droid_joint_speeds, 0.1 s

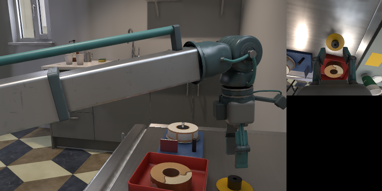R joints -31 99 226 226 0 -95 -162, 834 473 81, 6 3 -100, 23 -97 -2, 52. Torso joints 528. Camera 760 -88 346, -23 94 -23, 97 24 -1

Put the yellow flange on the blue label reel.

[0.00, -0.05, 0.005, 0.005, 0.03, -0.03, 0.11, 0.46, 0.000]
